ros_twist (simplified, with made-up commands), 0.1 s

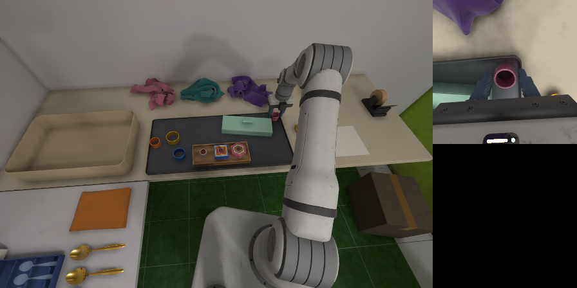R 706 -16 828, 1 0 -100, 26 -97 0, 48. Camera -6 163 1559, 55 10 -83, 18 -98 0

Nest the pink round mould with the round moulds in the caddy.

twist: {linear: {x: 0.000, y: 0.000, z: 0.000}, angular: {x: 0.00, y: 0.00, z: 0.00}}
gripper: {position: 0.027}
